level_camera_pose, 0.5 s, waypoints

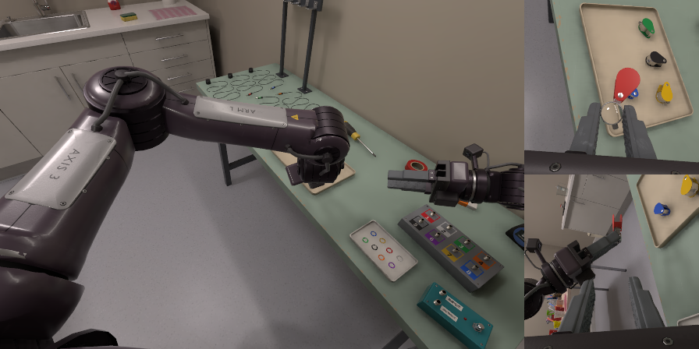R 299 402 359, -87 31 39, 40 90 19, 34. L 121 466 450, 8 75 65, 94 -28 20, 22. Camera 571, 0 73 68, 100 0 0
R575601340413531539540590519034 L530617363508575565594472520022

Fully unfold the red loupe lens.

R574601340413531539540590519034 L510628393473584548586498551019
